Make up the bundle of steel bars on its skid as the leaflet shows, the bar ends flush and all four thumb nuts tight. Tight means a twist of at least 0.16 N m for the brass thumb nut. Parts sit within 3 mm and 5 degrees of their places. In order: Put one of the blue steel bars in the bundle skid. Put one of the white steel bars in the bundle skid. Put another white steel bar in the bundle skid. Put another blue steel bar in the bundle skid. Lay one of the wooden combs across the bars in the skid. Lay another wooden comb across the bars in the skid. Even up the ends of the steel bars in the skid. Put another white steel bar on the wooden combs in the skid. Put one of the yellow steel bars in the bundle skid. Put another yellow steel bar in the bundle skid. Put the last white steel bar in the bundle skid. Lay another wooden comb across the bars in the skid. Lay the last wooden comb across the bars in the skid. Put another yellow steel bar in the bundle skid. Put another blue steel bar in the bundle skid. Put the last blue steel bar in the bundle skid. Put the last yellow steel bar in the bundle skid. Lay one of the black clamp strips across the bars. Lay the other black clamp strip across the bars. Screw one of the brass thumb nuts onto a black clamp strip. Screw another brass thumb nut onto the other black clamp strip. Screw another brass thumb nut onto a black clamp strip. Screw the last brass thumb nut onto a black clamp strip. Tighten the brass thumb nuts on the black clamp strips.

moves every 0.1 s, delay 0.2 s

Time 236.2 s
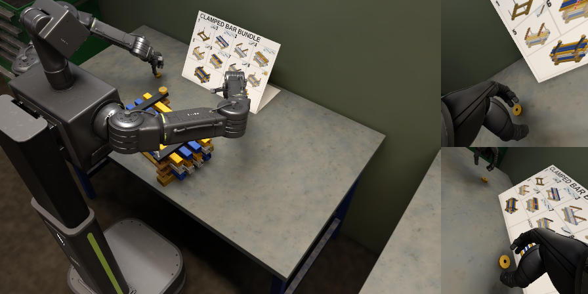C548 R502778560499600498487501599042t513512604i520567605m505567606r492534555l482533550e501711467 L423776611500600499484499401042t513488604i520434605m505433605r492466556l482467550e354693576

R502505504 L493511525501486500500
hold
R499500498500500499500
L499500500501499500500
hold
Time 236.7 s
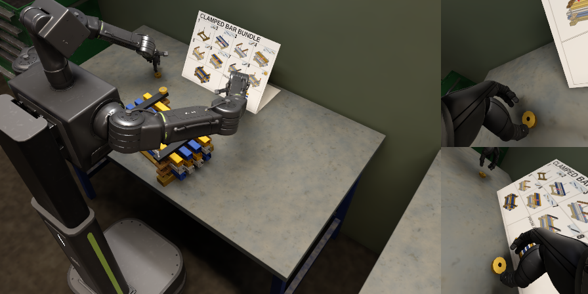C548 R504781564500600500486500599042t513512604i520567605m505567606r492534555l482533550e498714471 L420781622500600500503500400042t513488604i520434605m505433605r492466556l482467550e360697575

hold
L500499499
hold
R500499498 L501498498
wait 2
L500499499
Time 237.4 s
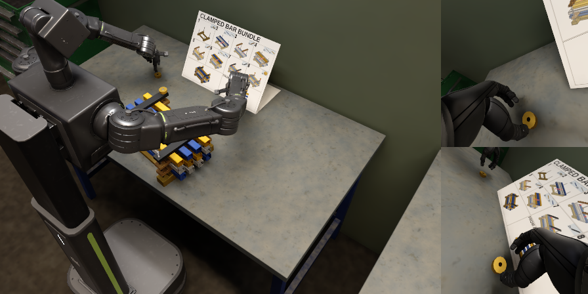C548 R504781564500600499486501599042t513512604i520567605m505567606r492534555l482533550e498714471 L420781622500600500504500400042t513488604i520434605m505433605r492466556l482467550e360698575

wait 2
R498499499 L499500498
R497501499 L497502498500499500500
R497508499 L497509498
R498516499 L498516499
R499521499 L500521499
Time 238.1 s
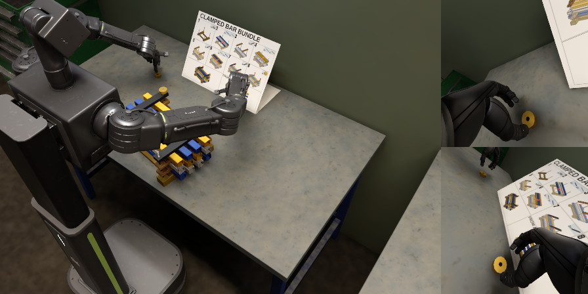C548 R503782563500600499486501599042t513512604i520567605m505567606r492534555l482533550e498714471 L420782622500600500504500400042t513488604i520434605m505433605r492466556l482467550e360698575

R499521499501500500500 L500523499
R499517499 L499518499500500499500
R499512498t500503500i500497500m500497500 L499513498t500497500i500503500m500502500
R499506498t500508500i500492500m500491500 L499507498t500492500i500508500m500508500
R499503498t500512500i500488500m500488500 Lt500488500i500512500m500512500
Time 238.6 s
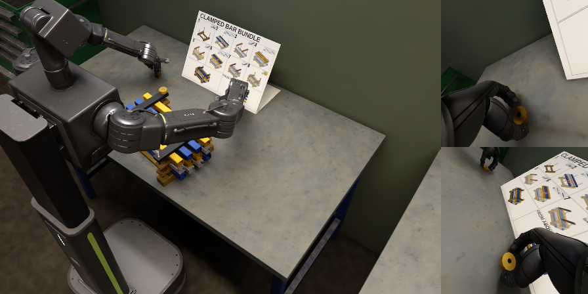C548 R503790564500600500486500599041t513512604i520566605m505566606r492534555l482533550e495720472 L420791622500600500505500400041t513488604i520434605m505434605r492466556l482467550e362704574

Rt500503500i500499500m500499499 Lt500497500i500501500m500501500
Rt500508498i499497499m500497498r500500499l500500499 Lt500493499i499501499m500501499r500500498l501500499
Rt501515496i499494498m500494497r500500497l500500498 Lt501486497i499504499m500504498l501500498
R499497498t501518495i499491497m500492497l501500498 L500498498t501483495i499508498m500507497r500500497
R496488494500498499500t501516496i499491498l501500498e507490496 L500489491500503500500l500500498e498490502
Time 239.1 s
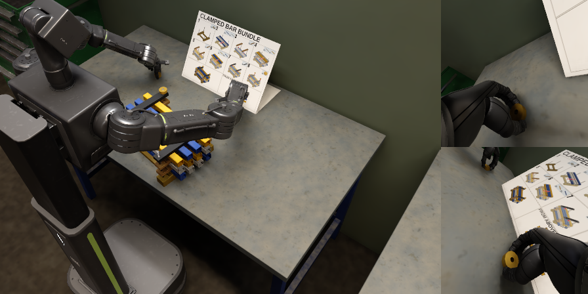C548 R503791563500600500486500599025t513521604i520559605m505559605r492534554l482533549e494720473 L420792622501600500505500400026t513479604i520440605m505440605r492466554l482467549e363705573

R492476489500495499500t501517495i499491498m499491497r500500498l501500498e514483488 L502479482500507500500t501484495i499511497m500510497r500500498l500500498
R484461479500490500500r500500498l500500498e522476477 L503470468500513500500i499510498r500500498
R478450469500486501500r500500498l500500498e525473468 L504466458500517500500r500500498l500500498e476479505
R474443463500483501500e524471463 L504469459500517500500r500500498e476487504
R472441461500482501500r500500498l500500498e520473464 L504476467500513500500e482493502
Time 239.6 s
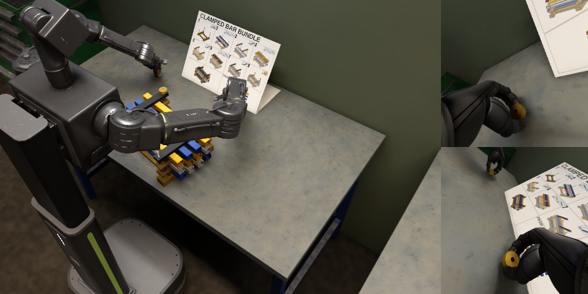C548 R499780558501600500476500597024t513522604i520558605m505558604r492534551l483533546e501712465 L421783613501600500492500400024t513478604i520442605m505441605r492466551l482467546e357697575

R472441460499481501500e516474466 L503486481499508500500r500500498l500499498
R472441461499481501500e513474467 L501493491
R473443462499482501500r499501499l500501499
R475448465499484501500 Lt502483495r499499499l500499499
R479458471499486501500
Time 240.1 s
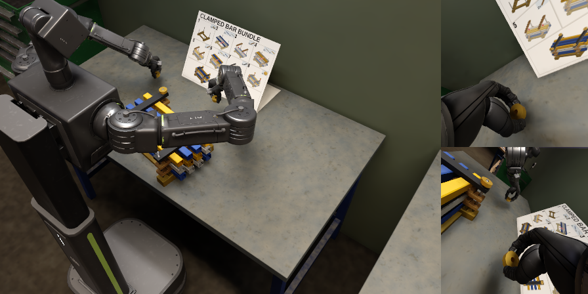C548 R488758543501600501453499589024t513522604i520558605m504558604r492534549l482533544e508702451 L423777604500600500480500402024t513478604i520442605m505441605r492466549l482466544e352695576

R484468479499490501500r500501499l500501499
R491481488499494500500
Lr500499499
R498497498
R499498499500499501500
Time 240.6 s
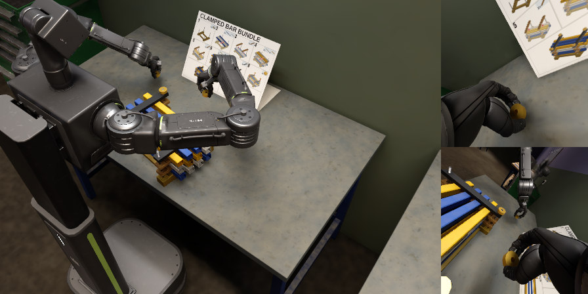C548 R481743533501600500440500580024t513522604i520558605m504558604r492535547l482535543e510696443 L422777604500600499480499402024t513478604i520442605m505441605r491465548l482465543e351695576

hold
hold
hold
hold
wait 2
L499500499
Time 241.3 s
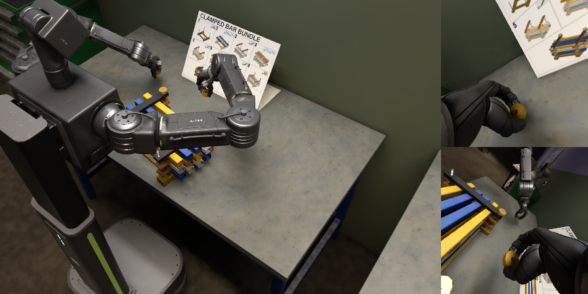C548 R481743533500600500439500579024t513522604i520558605m504558604r492535547l482535543e510696443 L423777604500600499480500402024t513478604i520442605m505441605r491464547l482465543e351695576

hold
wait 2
B499500500
B493499500
B482498500
B468496500
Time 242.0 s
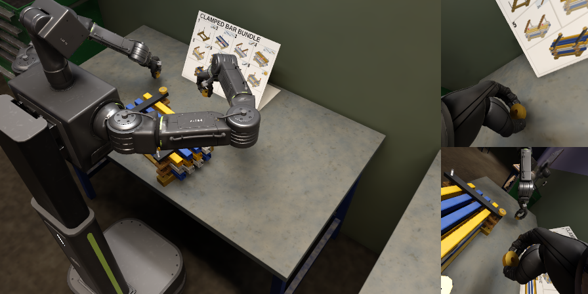C548 R481743533500600500439500579024t513522604i520558605m504558604r492535547l482535543e509696442 L422778604500600499480499402024t513478604i520442605m505441605r491464547l482465543e351695575

B456495500
R497497494 B447494500
B441493499
L500500500 B438492499
B439492500
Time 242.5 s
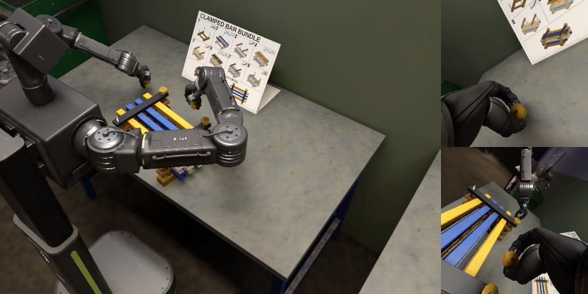C548 R468742511500600501439500579024t513522604i520558605m504558604r492535547l482535543e497696420 L409777582501600500480500402024t513478604i520442605m505441605r491464547l482465543e338695554

B442493500
B447494500
B456495500
B468496500
B480497499
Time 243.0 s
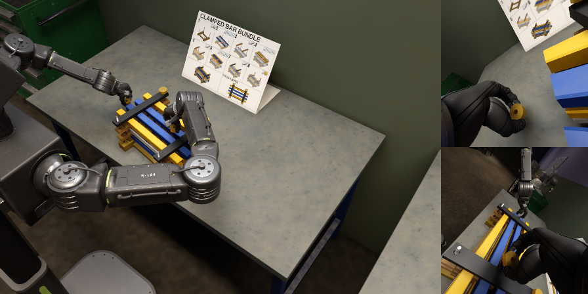C548 R453742485500600501439499580024t513522604i520558605m504558604r492535547l482535543e482696395 L394777556501600500479500402024t513478604i520442605m505441605r491464547l482465543e324695528

Rt500516496m501491498r500501499
hold
hold
hold
hold
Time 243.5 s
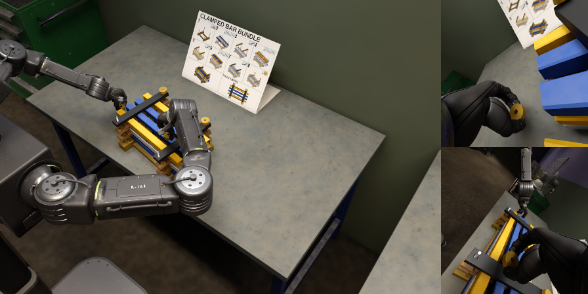C548 R451743481500600500439500580024t512521604i520557605m506558605r492536547l482535542e479696390 L393778553500600499479499402024t513478604i520442605m505441605r491464547l482465543e322695524

Rt501517495
hold
hold
hold
hold
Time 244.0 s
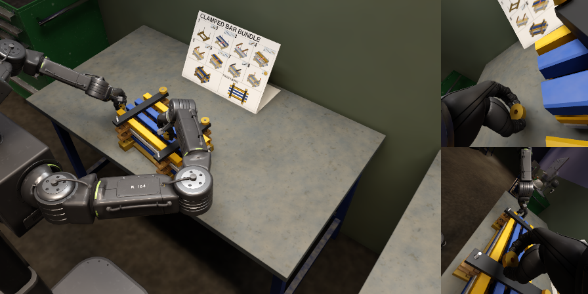C548 R451743480500600500439500580024t512521604i520557605m506558605r492536547l482535542e479696390 L392777552500600499479500402024t513478604i520442605m505441605r491464547l482465543e321695524

hold
Rt502517495
hold
R496501494502500501500 L500493495500502500500
R491503487504500503500 L501485488500505500500
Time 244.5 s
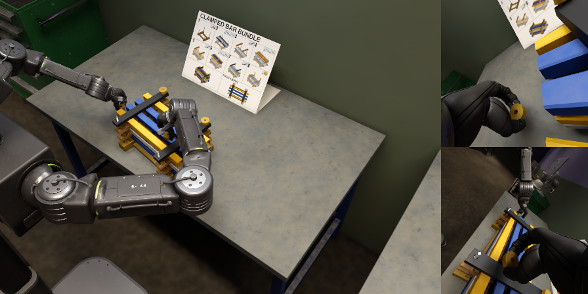C548 R451743481500600500439500580024t512521604i520557605m506558605r492536547l482535542e479696390 L392777552500600499479500402024t513478604i520442605m505441605r491464547l482465543e321695524

R485507479507500506500 L503471478501509499500
R482509473510500508500 L504460469501513499500t503483496m499508498
R482511474510501508500 L505453461502516498500e483477499
R486510478509501506500t503517495m499491496 L506452455503519498500e484475498
R491508486506500504500 L507456450505521497500e488478497
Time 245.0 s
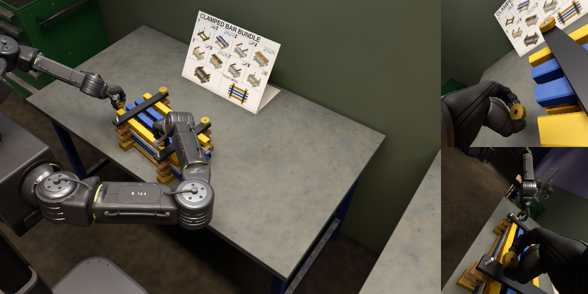C548 R445746473492599511440486579024t512521604i520557605m506558605r492536547l482535542e479699379 L394765543502600501466501406024t514478604i520442605m505442605r491464547l482465543e316689524

L507463446506523496500e490484497
L506471446507523495500e494490497
L506478450508521495500
L504486459507517496500t501483494
L503493468506513496500
